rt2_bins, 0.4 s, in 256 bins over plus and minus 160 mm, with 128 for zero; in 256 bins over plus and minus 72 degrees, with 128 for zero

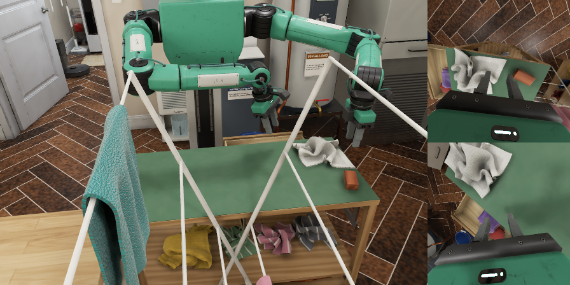R 464 209 935, -2 28 -96, 75 -63 -20, 40. L 606 437 946, -5 0 -100, 100 -2 -5, 38. Base. Camera 1498 -81 1531, -85 7 -53, 10 99 -4

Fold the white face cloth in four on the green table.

0 164 144 127 130 122 151 162 128 128 128 128 128 128 168 128 128 128
